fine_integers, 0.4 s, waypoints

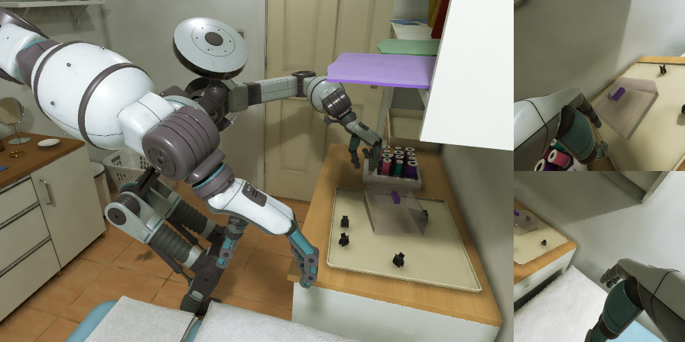R 472 -684 290, 0 0 -100, 100 0 0, 119, tips 21 -14 152, 30 130 154, 6 130 155. L 710 75 136, 10 -3 -99, -95 30 -10, 17, tips 21 -32 153, 23 -85 155, 9 -54 93. Base. Camera 551 -1133 701, -18 87 -45, 98 20 0
47194,-68435,28967,22219,22189,-34,11900,2127,-1355,15192,2995,12957,15361,573,13026,15452,70985,7518,13638,-18191,24871,-1296,1731,2117,-3164,15330,2303,-8462,15507,893,-5409,9303,0,0,0

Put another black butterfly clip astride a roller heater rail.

47207,-68453,28971,22220,22189,1,11900,2124,-1353,15192,2996,12954,15362,572,13023,15453,67847,-7214,13700,-16137,26625,-851,1714,2132,-3144,15334,2301,-8455,15504,891,-5384,9255,0,19,2
